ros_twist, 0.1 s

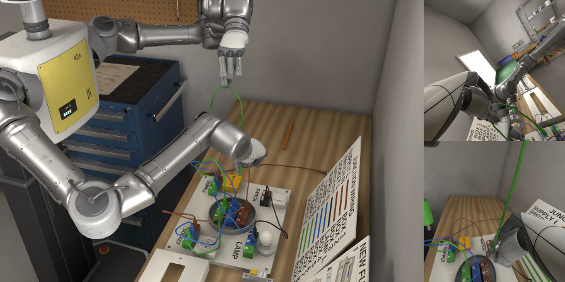R 631 42 222, -32 22 -92, 55 83 1, 0, tips 17 38 134, 18 59 136, 7 47 71, -11 45 62. L 589 39 471, 8 -34 -94, -21 92 -34, 0, tips 19 -46 123, 20 -58 124, 7 -49 67, -11 -47 60. Base. Camera 912 -895 966, -30 77 -56, 94 35 -3

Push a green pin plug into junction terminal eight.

right_twist: {linear: {x: -0.044, y: 0.004, z: -0.022}, angular: {x: 0.00, y: 0.00, z: -0.62}}
right_gripper: {position: 0.000}
right_thumb: {thumb_x: 0.000, thumb_y: 0.000, thumb_z: 0.000}
right_index: {index_x: 0.000, index_y: 0.000, index_z: 0.000}
right_middle: {middle_x: 0.000, middle_y: 0.010, middle_z: 0.001}
right_ring: {ring_x: 0.000, ring_y: 0.006, ring_z: -0.010}
left_twist: {linear: {x: 0.006, y: 0.044, z: -0.060}, angular: {x: 0.00, y: 0.00, z: 0.00}}
left_gripper: {position: 0.000}
left_thumb: {thumb_x: 0.000, thumb_y: 0.000, thumb_z: 0.010}
left_index: {index_x: 0.000, index_y: 0.000, index_z: 0.000}
left_middle: {middle_x: 0.000, middle_y: 0.000, middle_z: 0.000}
left_ring: {ring_x: 0.000, ring_y: 0.000, ring_z: 0.000}
cmd_vel: {linear: {x: 0.000, y: 0.000}, angular: {z: 0.00}}
